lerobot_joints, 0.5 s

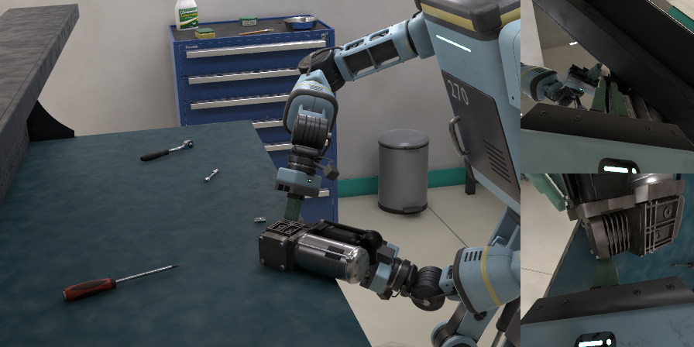R joints 85 32 -93 106 -129 61 -54, 472 -53 38, 30 29 -91, 62 66 42, 0. L joints 5 1 -33 79 5 46 1, 381 -1 5, 84 -40 37, 50 84 -20, 9. Torso joints 467. Base. Camera 712 1391 697, -12 -93 -34, -99 14 -5
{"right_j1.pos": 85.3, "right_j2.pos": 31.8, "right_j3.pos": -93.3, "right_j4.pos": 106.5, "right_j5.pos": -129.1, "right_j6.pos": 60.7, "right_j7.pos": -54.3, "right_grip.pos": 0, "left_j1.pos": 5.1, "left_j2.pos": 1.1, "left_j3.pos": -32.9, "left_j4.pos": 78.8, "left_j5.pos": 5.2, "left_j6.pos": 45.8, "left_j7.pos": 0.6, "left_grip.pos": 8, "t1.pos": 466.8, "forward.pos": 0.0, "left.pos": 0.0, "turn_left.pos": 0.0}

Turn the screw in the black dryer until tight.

{"right_j1.pos": 85.3, "right_j2.pos": 31.7, "right_j3.pos": -93.4, "right_j4.pos": 106.5, "right_j5.pos": -129.2, "right_j6.pos": 60.7, "right_j7.pos": -54.2, "right_grip.pos": 0, "left_j1.pos": 7.8, "left_j2.pos": 4.3, "left_j3.pos": -38.7, "left_j4.pos": 78.3, "left_j5.pos": 14.7, "left_j6.pos": 47.5, "left_j7.pos": 23.0, "left_grip.pos": 22, "t1.pos": 466.9, "forward.pos": 0.2, "left.pos": 0.1, "turn_left.pos": 0.0}
